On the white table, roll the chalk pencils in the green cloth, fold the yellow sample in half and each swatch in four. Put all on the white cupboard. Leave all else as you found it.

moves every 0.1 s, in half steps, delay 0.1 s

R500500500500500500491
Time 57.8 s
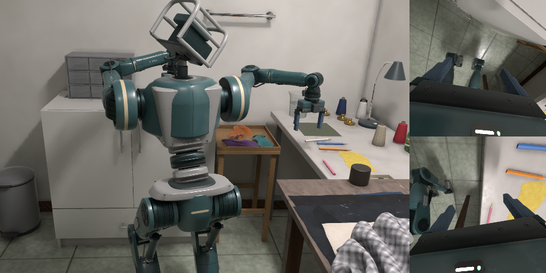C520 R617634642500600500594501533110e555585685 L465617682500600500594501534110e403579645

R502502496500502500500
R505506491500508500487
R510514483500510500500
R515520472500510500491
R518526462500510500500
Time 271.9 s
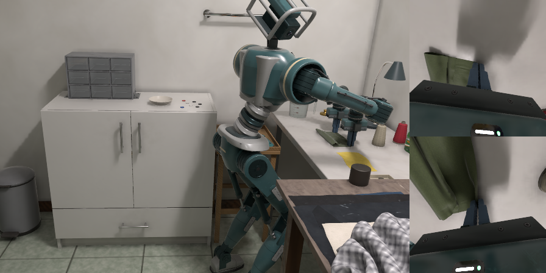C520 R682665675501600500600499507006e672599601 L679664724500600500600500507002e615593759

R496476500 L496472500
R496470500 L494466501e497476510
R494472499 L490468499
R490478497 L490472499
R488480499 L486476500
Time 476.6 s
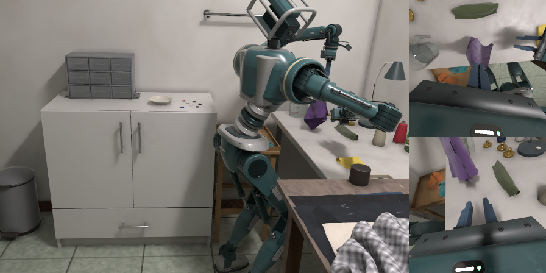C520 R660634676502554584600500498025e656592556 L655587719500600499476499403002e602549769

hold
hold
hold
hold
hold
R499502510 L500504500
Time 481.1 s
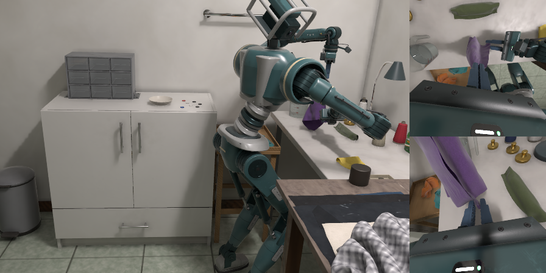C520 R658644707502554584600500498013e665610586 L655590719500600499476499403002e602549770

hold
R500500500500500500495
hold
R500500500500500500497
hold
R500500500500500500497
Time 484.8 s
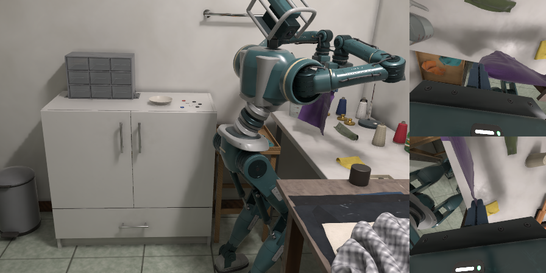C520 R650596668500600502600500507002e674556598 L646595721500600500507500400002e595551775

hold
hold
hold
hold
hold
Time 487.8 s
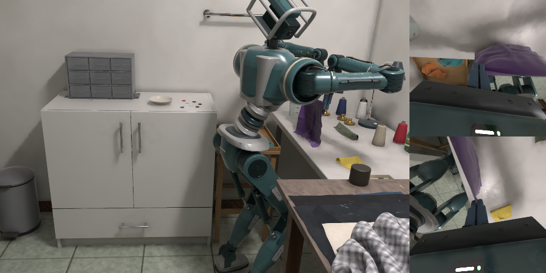C520 R643618668490599499599510507002e676568599 L639618721489599499491498400002e595562778

R539528503499500510500 L538528501499502510500
R537530504499500510500 L537532504501500510500
R536532502499500510500 L535534504501500508500
R534534502501500508500 L532534502499500508500
R535534504501500508500 L532534502499500508500
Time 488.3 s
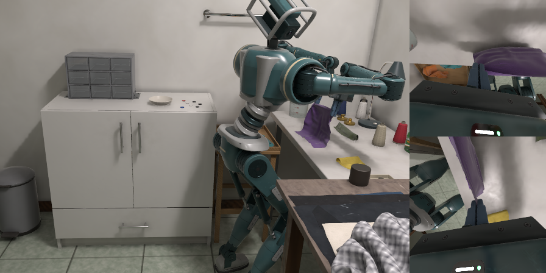C520 R653627668479598498598521507002e676575596 L649626722479598498490496401002e605566772

R533536504499500508500 L535536504501500508500
R532536502499500508500 L535536504501500508500
R532536502499500508500 L534536502499500508500
R532536502499500510500 L532538502499500508500
R535538504501500510500 L533540504501500508500
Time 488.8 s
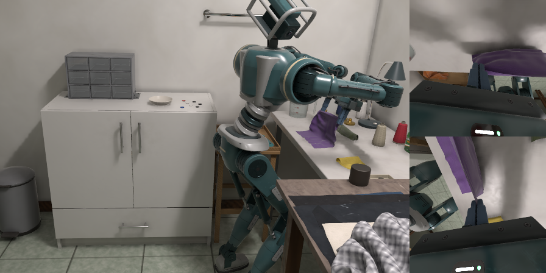C520 R663637669472596497596529507002e675581596 L658636722471596497491494401002e613572765

R535540504501500508500e499514512 L535540504501500508500
R534542502499500508500 L534542502499500508500
R532542502499500508500 L532542502499500506500
R530542502499500508500 L530542502501500506500
R529540503499500508500 L529540503501502508500
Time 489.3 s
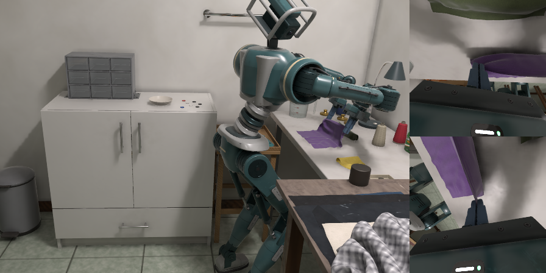C520 R672648670463593497593537507002e675587599 L668647723463593496492493401002e621580754

R525540503501500506500 L527540503501502506500
R522540501500500504500 L525540503500500504500
R518532502500500504500 L520534502500500504500
R514524500500500504500 L514526502e510534463
R508512501 L506514501500500502500
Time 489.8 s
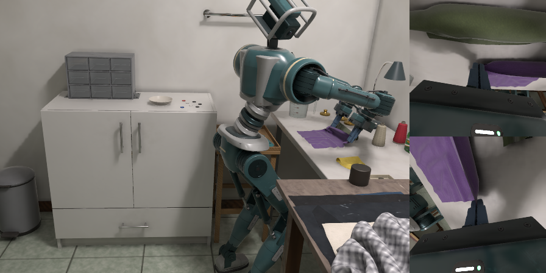C520 R679659670457590497590543507002e674593605 L675658724457590496492492401002e628588740

R502504500
hold
hold
R496488500500500496500 L496488502503494496500
R492472499499500492500 L491472505505488493500
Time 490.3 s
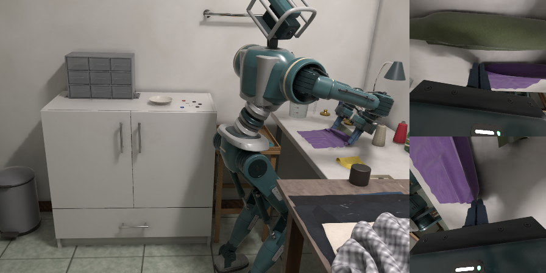C520 R680660670457590497590543507002e674594605 L675660724456590496492492401002e628591737

R486452498501500492500 L483452508505486491500
R479438496501500492500e507464475 L477438509505486491500
R473432495499500492500e507456477 L473432507507486491500
R469430496499500492500e506460481 L468430506507486493500
R465430494499500492500 L464430502503492494500
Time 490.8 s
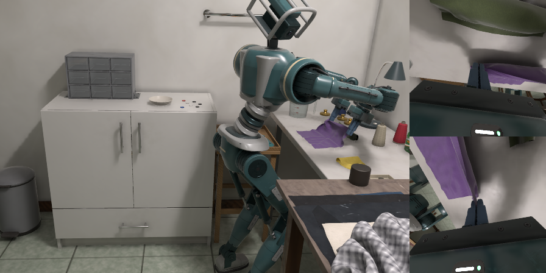C520 R675647670464593497593536507002e675586600 L671646725465593497504498400002e621582754

R461430495499500492500 L460430501501498494500
R455430493501500494500 L454428499501500494500
R447428492501500494500 L447426498501500494500
R443428493499500492500 L441428499501500494500
R441432493499500492500 L439430499501500494500
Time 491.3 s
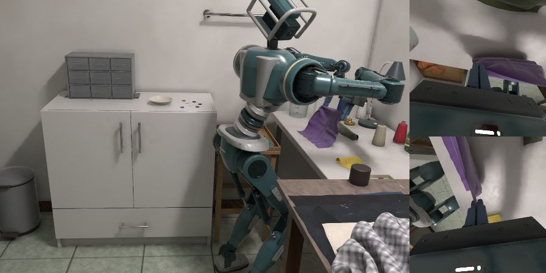C520 R663628669472596498596528507002e676577595 L659627725472596498507500400002e612573766

R439440493499500494500 L439438497501500494500
R439448493499500494500 L439446497502500496500
R437456493e499462508 L435456498500500498500
R433460494e498466516 L431462498
R429464492498500500500 L429464498500502500500
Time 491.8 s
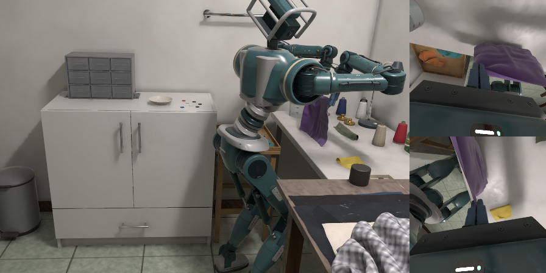C520 R647612668478598499597522507002e675567596 L642611723478598498508499400002e600565776

R426468491 L427466497
R429472492500500500500 L429470496
R435476494 L433476498e462484517
R445482494498500500500 L446482500502500500500
R457490495 L458490499
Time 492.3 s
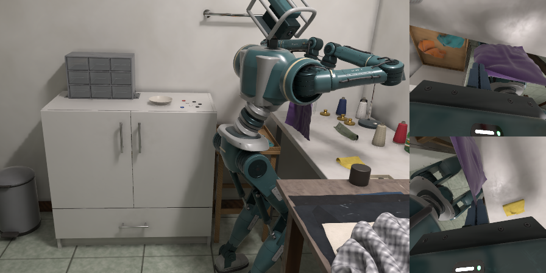C520 R628604666479598499598521507002e675560602 L623603722479598498507499400002e589562781

R469504496 L470504500
R477518497500498500500 L478518501
R481536496 L482534502
R486546498 L486546502
R490552497 L490552501
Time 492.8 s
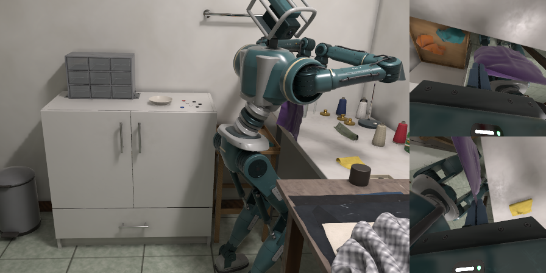C520 R620606666480598499598520507002e675560607 L615605722480598498508500400002e584563783

R496552498 L494552503
R504548500498500502500 L504548503500502502500
R512544501 L513544505500502504500e506516501
R524542501498500504500 L525542505500500504500
R534540502 L535542506500500504500
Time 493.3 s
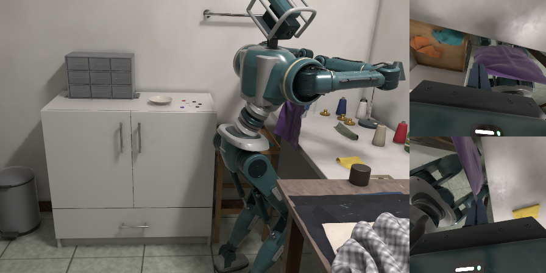C520 R619619666479598498597522507002e676568607 L615618722478598498508499400002e584569784

R542542501500500504500 L543542505
R547542503e501522472 L547542506502502504500
R549540502498500502500 L549542506
R549540502498500504500 L547540506500502504500
R547538503498500504500 L545540507500500504500
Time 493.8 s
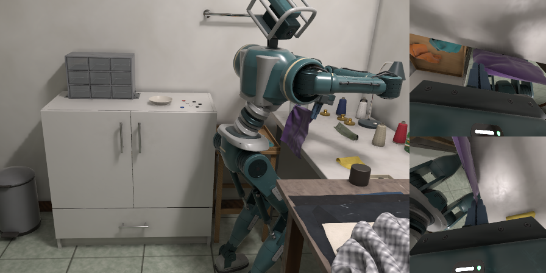C520 R630630667475597498597525507002e676575600 L626629722475597498508500400002e592574781

R544538501498500504500 L545538505500500504500
R544536501499500506500 L545536507500502504500
R545536503499500506500 L545536507501502506500
R547534503498500504500 L545536507501500506500
R549534502498500504500 L547536506501500506500
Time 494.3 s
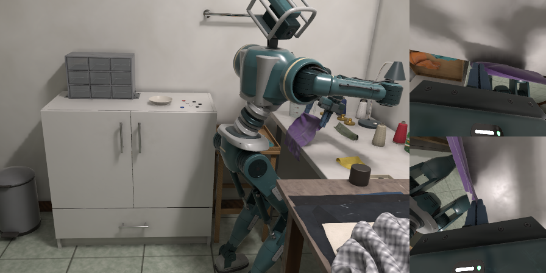C520 R642640668470595498595530507002e675581596 L638639723470595497508499400002e600579776

R549534502501500506500 L549534506
R549534502501500506500 L549532506502502504500
R551530502499500506500 L549532506503502506500
R551530502e499510508 L549532506501500506500
R553530504498500504500e499510512 L551530508501500506500
